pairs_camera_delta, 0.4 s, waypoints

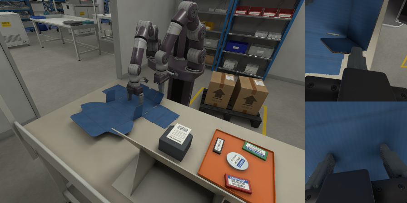R -116 1 1018, -5 83 56, -77 -38 51, 94. L 56 -70 986, 2 79 62, 62 -49 61, 0. Base. Camera 592, 4 -83 -56

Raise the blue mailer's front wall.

R: position x=-16 y=-14 z=+6 rotation rx=+0.0 ry=-0.6 rz=-0.3 grip=+1 | L: position x=-33 y=+35 z=-27 rotation rx=-0.4 ry=-0.3 rz=+0.4 | base forward=+0 left=+0 turn_left=+0.0
